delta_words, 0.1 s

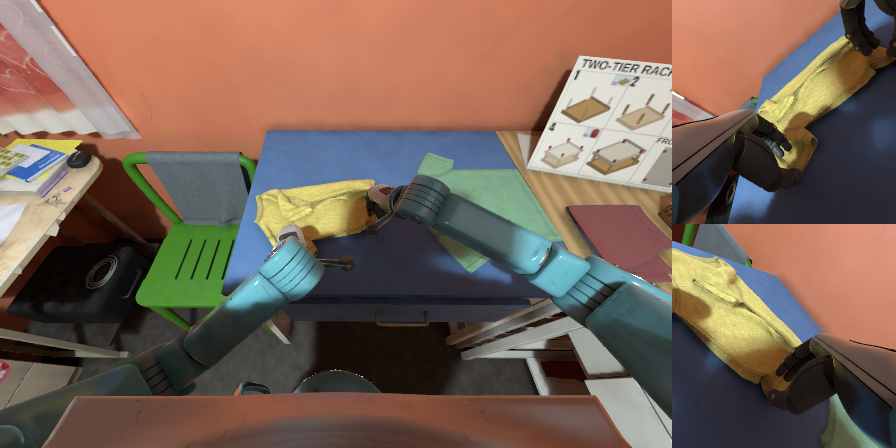R 101 501 370, -1 100 4, -27 -4 96, 23, tips 15 30 123, 21 66 125, 4 69 125. L -86 501 257, -2 100 4, 34 5 -94, 29, tips 15 -25 125, 21 -69 125, 4 -70 125. Base. Head 0 55. Camera 1315, 0 82 57, 100 0 0

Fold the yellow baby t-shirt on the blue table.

R down 11 open 6t500495501i500503501m500501501 L down 10 tipaway 0t500500500i500500500m500500500 E500500
